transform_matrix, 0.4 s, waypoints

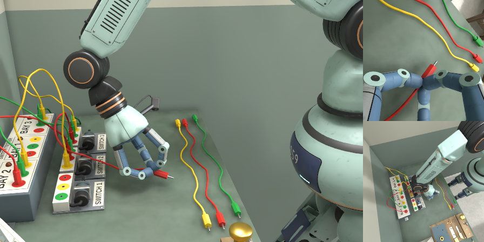R 398 30 32, -48 23 -85, -1 96 27, 2, tips 0 -10 131, 6 4 130, -8 5 131. Base. Camera 455 749 483, -14 -90 -42, -99 15 0
matrix: -0.879 -0.007 -0.476 0.398 -0.133 0.964 0.232 0.030 0.457 0.267 -0.848 0.032; gripper: 0.002; thumb: 0.000 -0.010 0.131; index: 0.006 0.004 0.130; middle: -0.008 0.005 0.131
base: 0.000 0.000 0.000

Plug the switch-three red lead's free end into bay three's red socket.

matrix: -0.897 0.037 -0.441 0.406 -0.065 0.975 0.214 0.025 0.438 0.221 -0.872 0.055; gripper: 0.000; thumb: 0.000 -0.006 0.129; index: 0.004 0.002 0.128; middle: -0.004 0.003 0.128
